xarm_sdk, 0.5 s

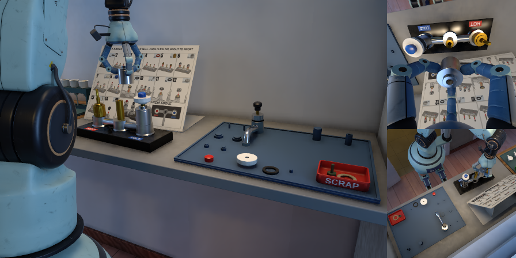R 399 193 193, 1 -1 -100, 58 81 0, 40, tips 0 -31 134, 23 13 131, -23 14 132. Base. Camera -257 -404 308, 83 46 -32, 48 -88 -2
arm.set_servo_cartesian([398.5, 192.7, 192.6, -179.8, 0.5, 144.5])
arm.set_gripper_position(242)
arm.move_thumb(0.0, -31.4, 133.7)
arm.move_index(22.6, 13.3, 131.4)
arm.move_middle(-23.3, 13.6, 131.7)
base.move(0.0, 0.0, 0.0)

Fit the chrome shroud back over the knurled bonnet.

arm.set_servo_cartesian([361.8, 278.1, 202.9, -179.9, 0.0, 148.5])
arm.set_gripper_position(152)
arm.move_thumb(0.0, -22.8, 129.6)
arm.move_index(13.5, 7.7, 127.0)
arm.move_middle(-13.4, 6.8, 126.7)
base.move(-0.1, 0.0, 0.0)
